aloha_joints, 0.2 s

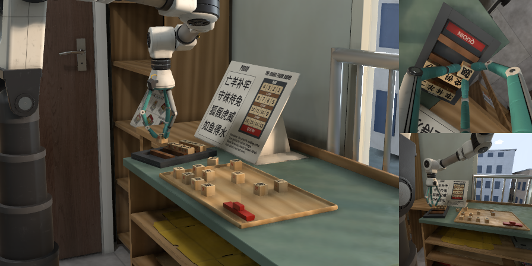R joints 82 4 -106 74 -95 71 151, 480 139 853, 1 1 -100, -19 98 1, 25, tips 0 -17 199, 18 9 199, -18 9 199. Torso joints 434. Base. Camera -399 -1488 1267, 52 83 -22, 85 -53 0
[1.425, 0.062, -1.843, 1.286, -1.651, 1.247, 2.638, 0.15, 0.000, -0.017, 0.199, 0.018, 0.009, 0.199, -0.018, 0.009, 0.199, 0.434, 0.000, 0.000, 0.000]

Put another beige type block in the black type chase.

[1.421, 0.050, -1.840, 1.271, -1.650, 1.251, 2.700, 0.06, 0.000, -0.016, 0.199, 0.012, 0.007, 0.198, -0.013, 0.007, 0.198, 0.434, 0.000, 0.000, 0.000]
